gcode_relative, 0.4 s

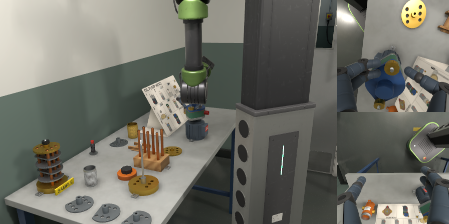R 436 -316 253, 0 0 -100, -77 64 0, 120, tips 0 -69 145, 12 68 147, -12 68 146. L 423 84 183, 0 -1 -100, 55 83 -1, 44, tips 0 31 130, 12 -30 131, -12 -30 131. Base. Camera -955 685 646, 90 -31 -30, -34 -94 -3

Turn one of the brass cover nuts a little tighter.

T2 G91 G1 X1.0 Y1.0 Z-1.0 A0.0 B0.0 C0.0 S37.3
T2 M100 (thumb) 0.0 -5.3 -0.2
T2 M100 (index) 0.0 4.7 -0.3
T2 M100 (middle) 0.0 4.7 0.1
